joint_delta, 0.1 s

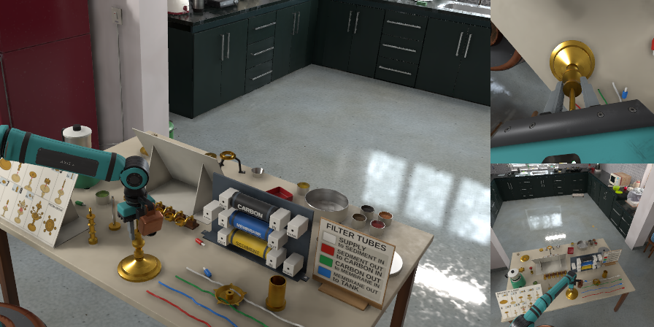R joints 28 -3 109 0 74 60, 555 -263 140, 0 0 -100, 100 3 0, 31. Base. Camera -71 -1615 1173, 54 70 -46, 81 -59 5

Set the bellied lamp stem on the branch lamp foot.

R500501499500501860490 B500500500
